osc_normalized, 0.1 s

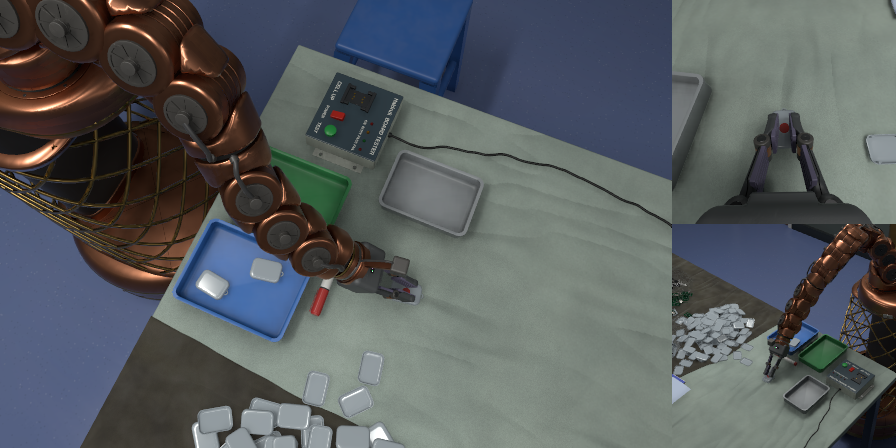R 756 -99 32, 72 12 -68, 17 -99 0, 13. Camera 722 -302 910, -13 28 -95, 92 40 -1

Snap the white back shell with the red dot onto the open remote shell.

[-0.005, -0.002, -0.008, 0.000, 0.000, 0.000, 0.73]
